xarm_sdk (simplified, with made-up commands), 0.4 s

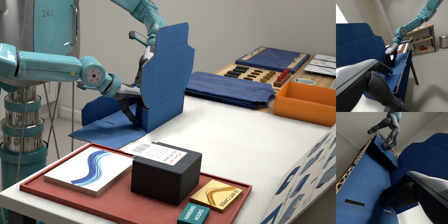R 508 -97 819, 27 17 -95, 44 85 28, 0, tips 16 42 124, 20 54 126, 3 53 124. L 404 94 872, -17 -36 -92, -60 78 -19, 90, tips 14 5 125, 22 -100 126, 4 -101 125. Base. Camera 1071 -1217 1281, -37 87 -32, 90 42 9
right.set_servo_cartesian([508.1, -96.9, 819.2, 163.6, 9.0, 150.1])
right.set_gripper_position(0)
right.move_thumb(16.2, 42.0, 123.7)
right.move_index(19.6, 54.0, 126.1)
right.move_middle(3.4, 53.1, 124.4)
left.set_servo_cartesian([404.1, 94.1, 872.2, -168.0, -20.5, -146.5])
left.set_gripper_position(801)
left.move_thumb(14.5, 5.3, 124.6)
left.move_index(21.6, -99.7, 125.6)
left.move_middle(3.6, -100.6, 125.3)
base.move(0.0, 0.0, 0.0)

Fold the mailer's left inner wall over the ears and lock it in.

right.set_servo_cartesian([508.6, -96.7, 799.7, 163.1, 9.0, 150.5])
right.move_thumb(18.5, 66.6, 112.8)
right.move_index(19.7, 34.2, 117.6)
right.move_middle(4.1, 47.1, 121.3)
left.set_servo_cartesian([424.1, 102.2, 869.8, -170.3, -8.2, -165.0])
left.set_gripper_position(793)
left.move_thumb(14.8, 5.7, 124.4)
left.move_middle(3.7, -97.7, 125.3)
base.move(-0.1, 0.1, 0.0)
